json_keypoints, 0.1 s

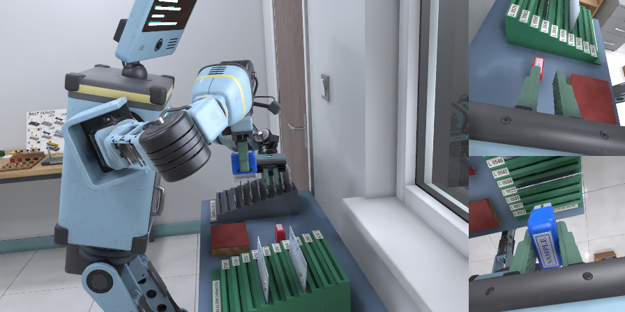R 321 -269 370, 0 1 -100, -1 -100 -1, 26. L 432 98 178, -4 -87 -49, -100 2 4, 18. Base. Camera 260 -1280 681, 4 96 -27, 99 -6 -8
{"right": {"points": [320.5, -270.9, 490.3, 321.1, -246.2, 370.6, 320.6, -292.4, 370.0]}, "left": {"points": [436.8, 203.0, 236.2, 412.7, 98.7, 178.6, 451.0, 97.8, 177.0]}, "base": [0.0, 0.0, 0.000]}

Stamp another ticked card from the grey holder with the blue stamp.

{"right": {"points": [320.5, -270.7, 490.4, 321.0, -259.1, 370.6, 320.7, -279.3, 370.3]}, "left": {"points": [432.6, 256.0, 237.6, 409.9, 151.3, 180.4, 448.2, 150.7, 179.1]}}
